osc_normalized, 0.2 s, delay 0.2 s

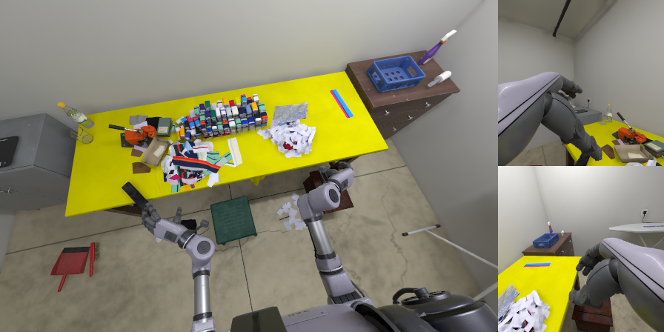R 399 -411 1139, 67 -20 -72, -13 -98 15, 38, tips 15 20 124, 23 73 125, 5 73 125, -11 40 66, -27 37 59. L 378 283 1130, 81 32 -50, -11 -74 -66, 96, tips 15 12 123, 26 -105 124, 5 -106 125, -16 -106 122, -40 -102 103. Base. Camera 215 -12 1817, 36 -8 -93, -21 -98 0

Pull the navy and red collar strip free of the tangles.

[0.000, 0.000, 0.000, 0.000, 0.000, 0.000, 0.20, 0.000, 0.000, 0.000, 0.000, 0.000, 0.000, 0.000, 0.000, 0.000, 0.000, 0.000, 0.000, 0.000, 0.000, 0.000, -0.001, -0.002, -0.001, 0.000, 0.000, 0.000, -1.00, 0.000, 0.000, 0.000, 0.000, 0.000, 0.000, 0.000, 0.000, 0.000, 0.000, 0.000, 0.000, 0.000, 0.000, 0.000, 0.025, 0.082, -0.003]
